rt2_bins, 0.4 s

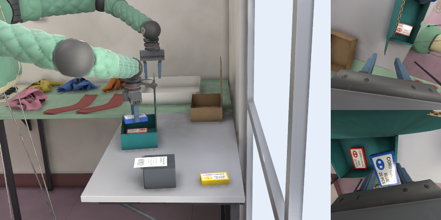R 666 -29 130, 0 -1 -100, 27 -96 0, 55. L 734 213 241, -2 -10 -99, -100 -9 3, 50. Base. Camera 862 -1735 736, -4 95 -32, 100 2 -5

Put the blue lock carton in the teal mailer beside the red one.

0 126 151 111 129 127 94 134 128 128 128 128 128 128 138 128 128 128
